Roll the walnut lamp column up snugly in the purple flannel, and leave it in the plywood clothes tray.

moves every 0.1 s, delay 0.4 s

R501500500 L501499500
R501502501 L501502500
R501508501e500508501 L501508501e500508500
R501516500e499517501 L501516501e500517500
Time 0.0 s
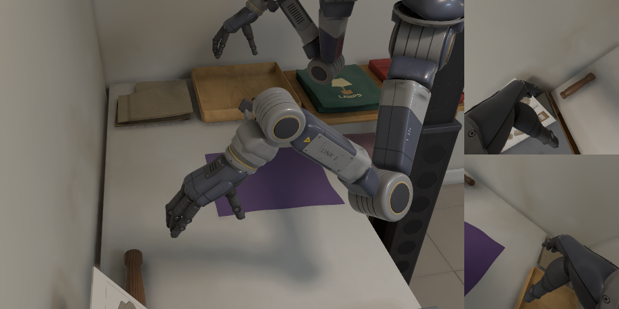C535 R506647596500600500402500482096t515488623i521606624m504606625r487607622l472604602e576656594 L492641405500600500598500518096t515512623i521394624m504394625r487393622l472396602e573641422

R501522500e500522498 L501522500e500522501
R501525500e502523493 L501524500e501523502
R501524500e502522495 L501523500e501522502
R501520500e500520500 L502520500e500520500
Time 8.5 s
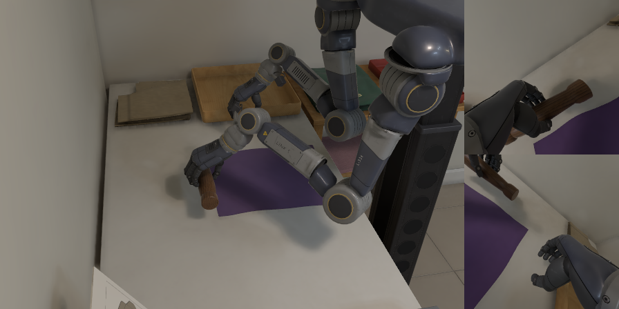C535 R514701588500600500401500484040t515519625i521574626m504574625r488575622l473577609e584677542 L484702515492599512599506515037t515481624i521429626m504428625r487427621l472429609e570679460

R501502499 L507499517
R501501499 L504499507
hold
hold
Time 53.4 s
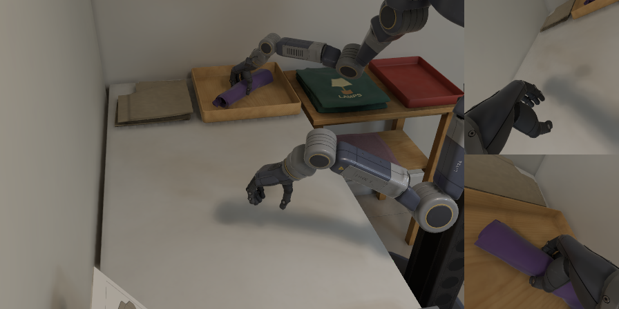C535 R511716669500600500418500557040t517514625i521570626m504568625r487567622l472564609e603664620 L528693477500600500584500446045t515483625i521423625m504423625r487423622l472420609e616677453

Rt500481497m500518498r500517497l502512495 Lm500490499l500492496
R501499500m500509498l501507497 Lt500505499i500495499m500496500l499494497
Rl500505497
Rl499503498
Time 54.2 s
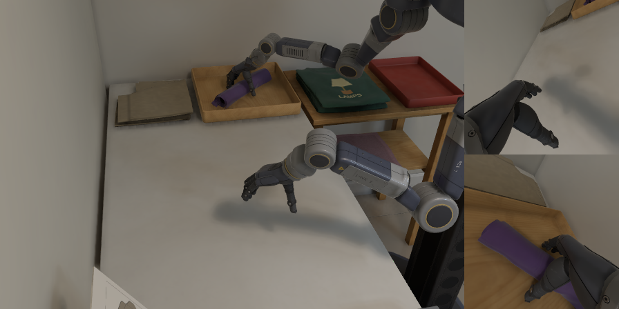C535 R511716669500600500418500557096t515488623i521604625m504606626r487606622l472603603e603664620 L528693477500600500584500446096t515512623i521394624m504394625r487394622l472396602e616677453

hold
hold
hold
hold
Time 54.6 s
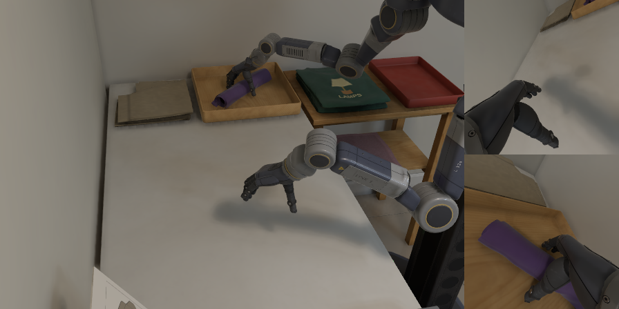C535 R511716669500600500418500557096t515488623i521604625m504606625r487606622l472605602e603664620 L528693477500600500584500446096t515512623i521394624m504394625r487394622l472395602e616677453

hold
R501498499
R501494499
R501488499e501496505
R501477500
R502468499
R506461496
R512457491
R520461484
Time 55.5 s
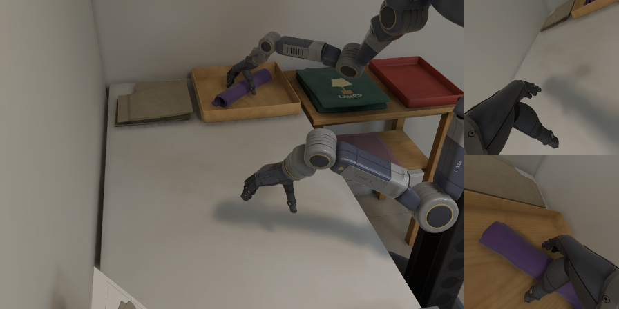C535 R511714669500600500418500557096t515488623i521604625m504606625r487606622l472604602e604663621 L528693477500600500584500446096t515512623i521394624m504394625r487394622l472395602e616677453

R526469478e519507497
R527476478
R525480480
R518487485
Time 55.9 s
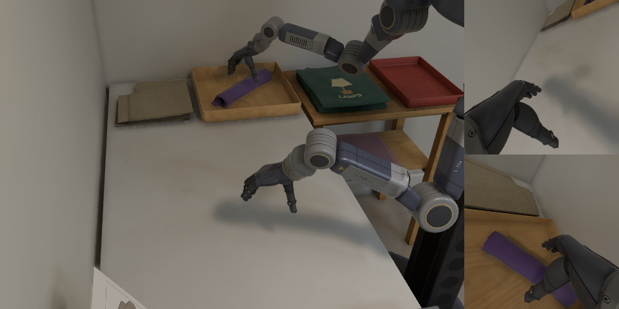C535 R513698667500600500418500557096t515488623i521604625m504606625r487606622l472604602e606662622 L528693477500600500584500446096t515512623i521394624m504394625r487394622l472395602e616677453

R511492491
R505497495
R502499498
hold
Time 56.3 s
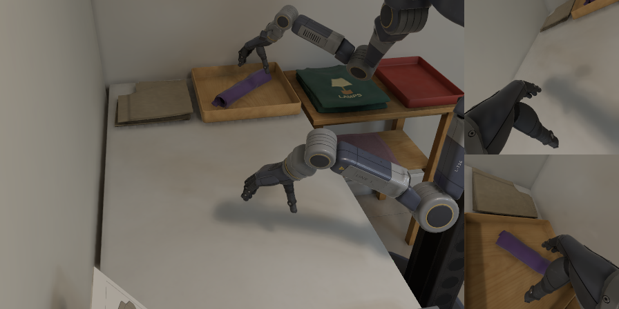C535 R524687658500600500418499557096t515488623i521604625m504606625r487606622l472604602e614666620 L528693477500600500584500446096t515512623i521394624m504394625r487394622l472395602e616677453

hold
hold
hold
L502499499
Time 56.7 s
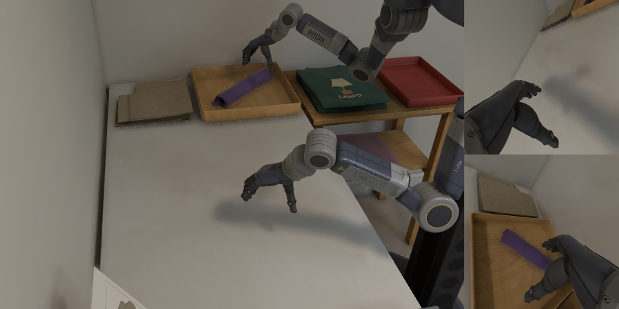C535 R526685656500600500418500557096t515488623i521604625m504606625r487606622l472604602e615667619 L528693477500600500584500446096t515512623i521394624m504394625r487394622l472395602e616677453

hold
hold
L501500499
hold
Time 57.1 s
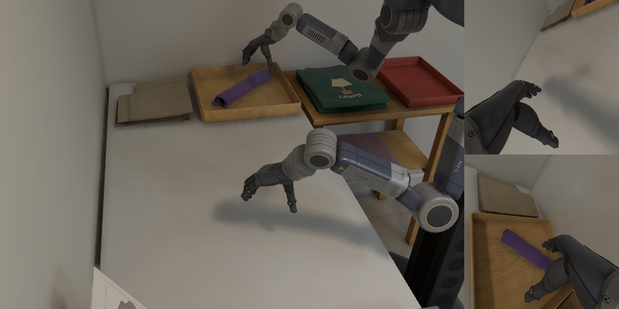C535 R526685656500600500418500557096t515488623i521604625m504606625r487606622l472604602e615667619 L528693477500600500584500446096t515512623i521394624m504394625r487394622l472395602e616677453

hold
hold
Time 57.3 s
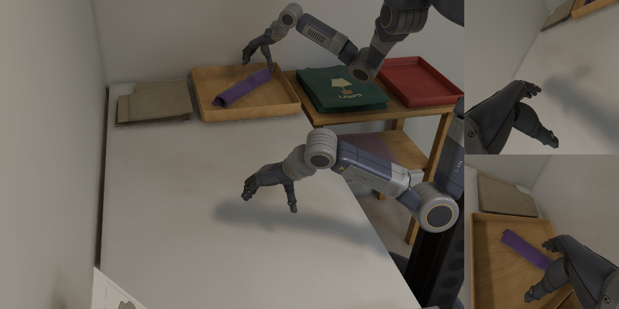C535 R526685656500600500418500557096t515488623i521604625m504606625r487606622l472604602e615667619 L528693477500600500584500446096t515512623i521394624m504394625r487394622l472395602e616677453

hold
hold
hold
hold
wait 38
done
